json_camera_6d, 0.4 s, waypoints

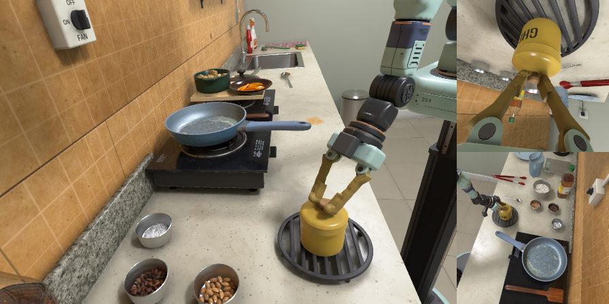R 174 89 500, -47 87 12, 51 38 -78, 19. Camera 1310, -10 -87 -49
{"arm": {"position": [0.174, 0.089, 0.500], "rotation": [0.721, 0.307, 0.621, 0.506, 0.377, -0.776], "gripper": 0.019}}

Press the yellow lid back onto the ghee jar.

{"arm": {"position": [0.174, 0.091, 0.501], "rotation": [0.726, 0.296, 0.621, 0.507, 0.381, -0.773], "gripper": 0.031}}
